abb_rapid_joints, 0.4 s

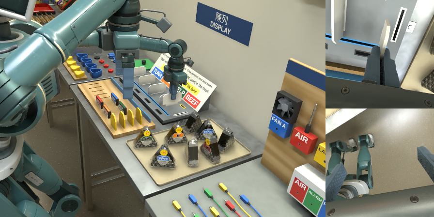R joints 164 59 -124 100 -50 116 -141, 324 -331 412, 0 0 -100, 0 -100 0, 110. L joints 87 19 -86 55 86 -92 51, 601 150 100, -2 0 -100, 26 -96 0, 3. Torso joints 389. Base. Camera 229 -979 725, 24 83 -50, 97 -25 7
T_ROB_R: MoveAbsJ [164.2,58.8,-124.4,99.9,-49.9,115.5,-141.0], vmax, fine, tool0;
T_ROB_R: g_MoveTo 110.0;
T_ROB_L: MoveAbsJ [87.3,18.8,-85.5,54.9,86.4,-92.2,51.3], vmax, fine, tool0;
T_ROB_L: g_MoveTo 3.0;
Set_torso [389.3];
Set_base [0.0,0.0,0.0];

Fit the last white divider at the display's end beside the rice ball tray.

T_ROB_L: MoveAbsJ [85.4,6.6,-85.6,33.0,84.4,-88.5,41.6], vmax, fine, tool0;
T_ROB_L: g_MoveTo 0.0;
